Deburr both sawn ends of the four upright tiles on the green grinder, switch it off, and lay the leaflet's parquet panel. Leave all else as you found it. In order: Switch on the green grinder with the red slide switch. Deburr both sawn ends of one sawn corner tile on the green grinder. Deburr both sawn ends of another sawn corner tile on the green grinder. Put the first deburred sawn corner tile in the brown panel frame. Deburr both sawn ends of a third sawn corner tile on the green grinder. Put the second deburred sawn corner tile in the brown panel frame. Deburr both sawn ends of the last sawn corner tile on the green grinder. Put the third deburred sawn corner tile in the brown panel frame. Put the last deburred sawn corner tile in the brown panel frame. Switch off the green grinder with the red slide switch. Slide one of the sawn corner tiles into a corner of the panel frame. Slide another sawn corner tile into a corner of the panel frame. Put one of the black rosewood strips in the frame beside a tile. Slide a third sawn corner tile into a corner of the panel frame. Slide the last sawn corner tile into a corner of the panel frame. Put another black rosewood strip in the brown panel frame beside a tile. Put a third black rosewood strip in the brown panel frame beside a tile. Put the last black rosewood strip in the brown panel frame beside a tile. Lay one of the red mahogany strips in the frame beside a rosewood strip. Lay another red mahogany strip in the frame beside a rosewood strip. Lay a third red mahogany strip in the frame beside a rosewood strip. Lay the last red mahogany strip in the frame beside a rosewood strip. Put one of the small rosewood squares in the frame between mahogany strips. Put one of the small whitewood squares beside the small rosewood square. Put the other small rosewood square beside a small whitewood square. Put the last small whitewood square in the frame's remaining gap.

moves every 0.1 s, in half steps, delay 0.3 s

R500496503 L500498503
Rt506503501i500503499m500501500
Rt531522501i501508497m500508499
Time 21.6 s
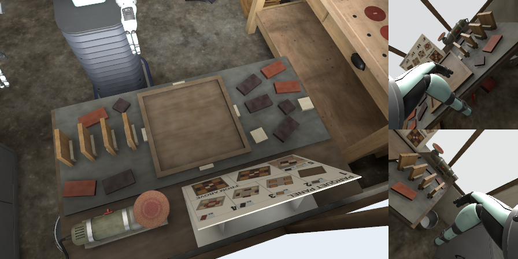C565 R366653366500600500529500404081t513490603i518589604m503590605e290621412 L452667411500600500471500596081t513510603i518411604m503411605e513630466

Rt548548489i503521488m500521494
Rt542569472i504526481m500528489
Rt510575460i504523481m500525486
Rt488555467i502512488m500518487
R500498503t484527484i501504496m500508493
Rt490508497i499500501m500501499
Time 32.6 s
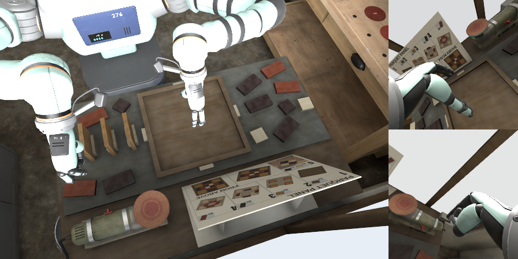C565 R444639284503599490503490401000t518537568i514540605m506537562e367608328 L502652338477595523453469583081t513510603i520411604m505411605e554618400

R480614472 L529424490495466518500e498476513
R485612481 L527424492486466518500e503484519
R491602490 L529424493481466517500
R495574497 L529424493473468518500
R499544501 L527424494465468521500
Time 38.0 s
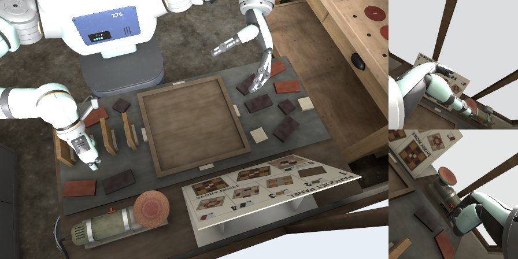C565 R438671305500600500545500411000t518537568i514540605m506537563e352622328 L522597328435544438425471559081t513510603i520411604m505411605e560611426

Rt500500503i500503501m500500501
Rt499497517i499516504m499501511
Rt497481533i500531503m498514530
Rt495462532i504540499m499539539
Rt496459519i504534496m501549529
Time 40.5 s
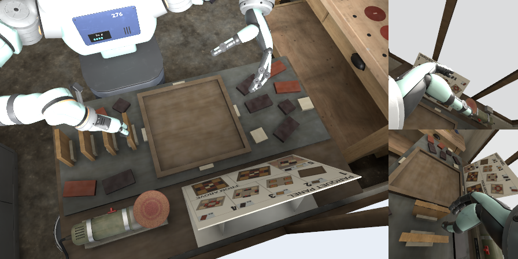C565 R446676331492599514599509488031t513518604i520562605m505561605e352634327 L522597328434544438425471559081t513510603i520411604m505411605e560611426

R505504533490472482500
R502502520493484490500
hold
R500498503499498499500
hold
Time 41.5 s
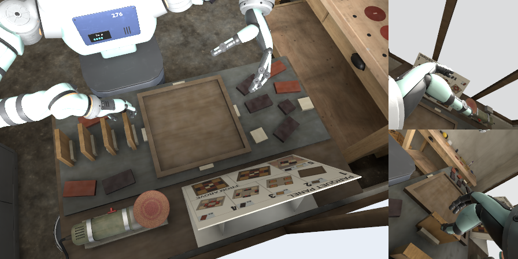C565 R449678344510599503595489529036t513515604i520563605m505563605e351645328 L522597328435544438425471559081t513510603i520411604m505411605e560611426

R497508503
R497522503
R499540501
R499556501t500504500i500498500m500498500
R497564503t500506500i500496500m500496500
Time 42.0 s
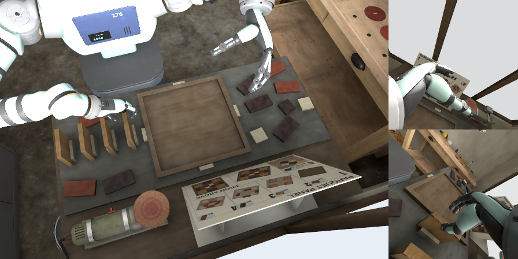C565 R449680344510599503595489529036t513515604i520563605m505563605e351646328 L522597328435544438425471559081t513510603i520411604m505411605e560611426

R497562503i500496500m500496500
R497544503t500505500i500496500m500496500
R499526501t500504500i500496500m500496500
R499510501t500504500i500496500m500496500
Rt499504500i500496500m500496500
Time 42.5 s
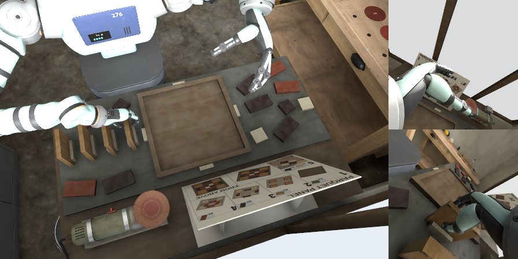C565 R449696344510599503595489529027t513520604i520560605m505560605e350657330 L522597328435544438425471559081t513510603i520411604m505411605e560611426

Rt499504500i500496500m500496500
Rt500504500i500496500m500496500
Rt500504500i500496500m500496500
Rt500505500i500496500m500496500
Rt500499500m501500500
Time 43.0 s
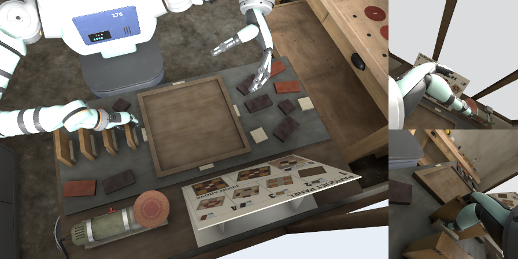C565 R449698344510599503595489529015t513526605i520554605m505553605e350658331 L522597328435544438425471559081t513510603i520411604m505411605e560611426

Rt501506498m500498499
Rt501513495i499496498m500495497
Rt502518494i499494498m499493497
Rt501516494i499493497
R500494503m500492497
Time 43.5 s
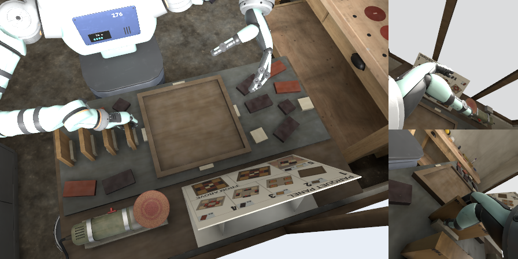C565 R449698344510599503595489529011t513528605i520551606m505551605e350658330 L522597328435544438425471559081t513510603i520411604m505411605e560611426

R500482503i498492497m500492497
R499462501
R499430501
R499400501
R500386500
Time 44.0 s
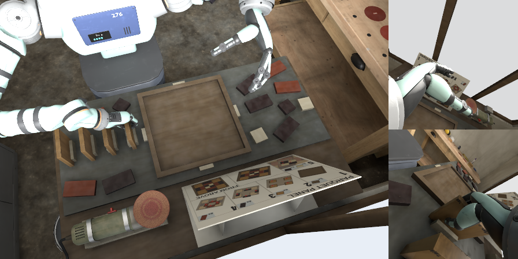C565 R449697344510599503595489529009t513529604i520551605m506551605e350657330 L522597328435544438425471559081t513510603i520411604m505411605e560611426

R503384492501502501500
R515396468503514503500
R527416441503526506500
R540448416502538509500
R548478401501546510500
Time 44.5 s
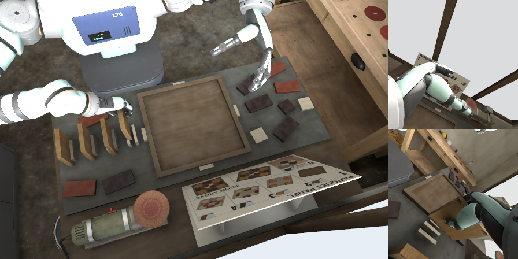C565 R449672343510599503595490528009t513529604i519551605m505551605e352640327 L522597328435543438425471559081t513510603i520411604m505411605e560611426

R550492394502550511500
R551496392502552511500
R551498392499552511500 L497496503
R550498394499552511500
R550500394499552511500
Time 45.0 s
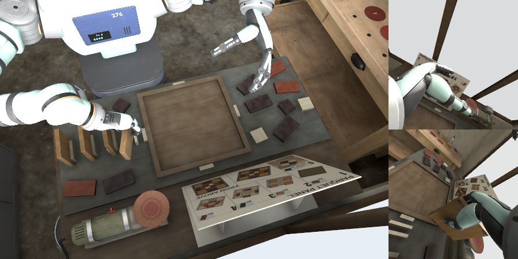C565 R462660317501600505599500488009t513529604i519551605m505551605e368627323 L522597328435544438425471559081t513510603i520411604m505411605e560611426

R550500394499552511500
R548502395499550511500
R544506405498546510500
R527518441498534507500
R508528476496522504500
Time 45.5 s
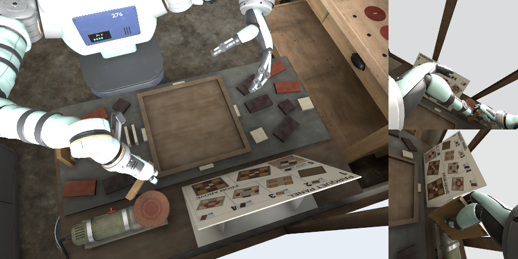C565 R475659290493599509585511448009t513529604i519551605m505551605e389623324 L522597328435544438425471559081t513510603i520411604m505411605e560611426

R498520491494512503500
hold
hold
hold
R498498504
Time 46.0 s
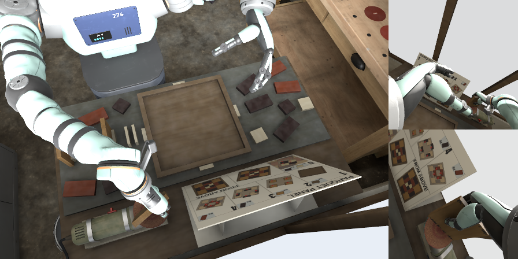C565 R482664276490599512566516427009t513529604i519551605m506551605e410624330 L522597328435544438425471559081t513510603i520411604m505411605e560611426

hold
hold
hold
hold
R496498504500500503500
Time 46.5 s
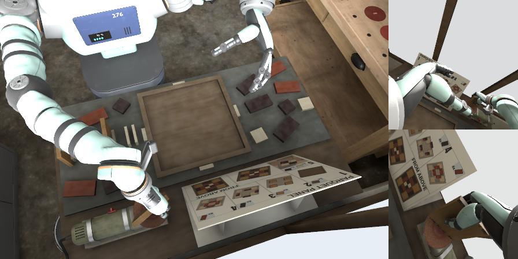C565 R482664276489599511566516427009t513529604i519551605m506551605e410624329 L523597328434543438425471559081t513510603i520411604m505411605e560611426

R497500505497498508500
R498502504494498511500
R497502503495500510500t502514495i500493498m499491496
R496502504
R493502504
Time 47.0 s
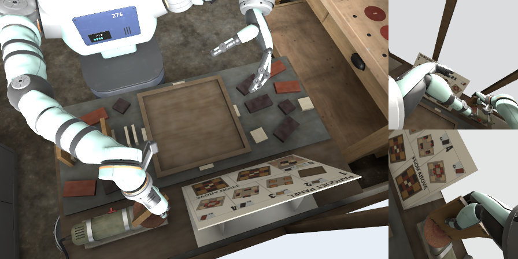C565 R482665276486599511566517427009t513529604i519551605m506551605e411624330 L522597328435544438425471559081t513510603i520411604m505411605e560611426

hold
hold
hold
R498498504
hold
